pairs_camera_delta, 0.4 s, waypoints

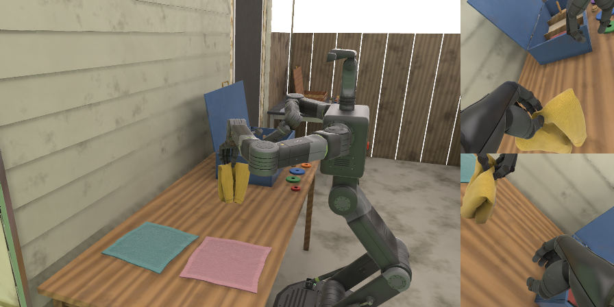R 188 19 1759, -1 95 32, -97 -8 21, 29, tips 15 25 124, 21 69 125, 4 69 125, -13 70 122, -28 72 109. L 10 49 1584, -2 95 32, 25 31 -92, 2, tips 15 -41 122, 21 -58 125, 4 -58 124, -13 -55 122, -28 -56 110. Base. Camera 1572, 1 -95 -31

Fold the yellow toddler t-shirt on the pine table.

R: position x=-14 y=-8 z=+14 rotation rx=-0.3 ry=-4.2 rz=-1.0 grip=+1 thumb thumb_x=+0 thumb_y=+0 thumb_z=+0 index index_x=+0 index_y=+0 index_z=+0 middle middle_x=+0 middle_y=+0 middle_z=+0 ring ring_x=+0 ring_y=+0 ring_z=+0 little little_x=+0 little_y=+0 little_z=+0 | L: position x=+24 y=-1 z=+12 rotation rx=+0.0 ry=-10.1 rz=-3.5 grip=-2 thumb thumb_x=+2 thumb_y=-7 thumb_z=-3 index index_x=+0 index_y=+6 index_z=-2 middle middle_x=+0 middle_y=+1 middle_z=+0 ring ring_x=+0 ring_y=-1 ring_z=+0 | base forward=+0 left=+0 turn_left=+0.0
